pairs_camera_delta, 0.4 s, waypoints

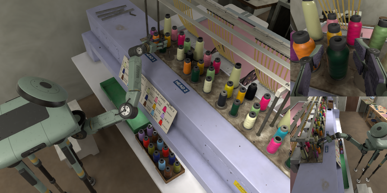R 107 -366 1655, 67 -39 63, 73 48 -48, 59. Base. Camera 1561, -7 -66 -75

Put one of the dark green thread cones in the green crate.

position x=+13 y=-6 z=+12 rotation rx=+0.3 ry=+0.3 rz=-0.1 | base forward=+0 left=+0 turn_left=+0.0
